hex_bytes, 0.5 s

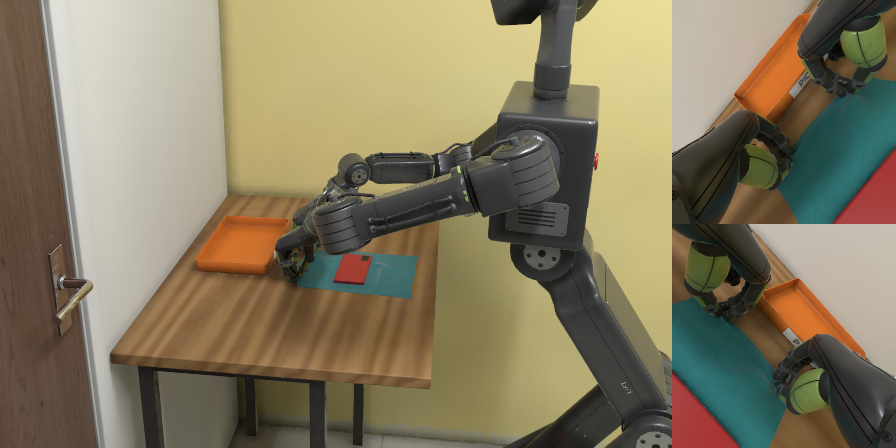R -58 808 1789, -1 100 -1, -99 -2 -14, 0, tips 15 42 121, 23 55 124, 6 54 123, -10 40 61, -21 40 55. L -83 808 1657, 0 100 1, 88 1 -48, 0, tips 15 -43 121, 22 -55 123, 6 -53 123, -10 -40 60, -21 -40 54. Base. Camera 821, 0 38 92, 100 0 0

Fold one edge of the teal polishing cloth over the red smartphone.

8197F480A7FE7F8802FFF8018278017FC7DD7F68037DC7FA8028007DD7F58087DC80980C80C800800800FFF7FC7F180480681D8058048158017FC7F07E67F57F87DC800800800
